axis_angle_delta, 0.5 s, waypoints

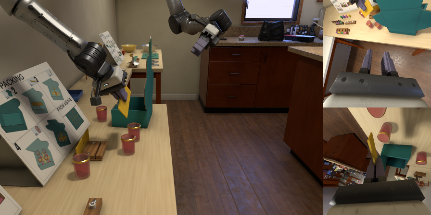R 228 -324 982, 20 56 -80, -88 -25 -40, 3. L 352 17 1105, -28 -73 -62, -49 66 -57, 26. Base. Camera 753 -1000 1256, -45 82 -35, 87 49 1

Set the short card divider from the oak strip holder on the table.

right position: 4.3 9.6 7.3; rotation: 0.98 -0.17 -0.12 36.6; gripper: 0.0
left position: -3.7 -9.5 0.3; rotation: -0.73 0.67 0.16 35.2
base: 0.0 0.0 0.0
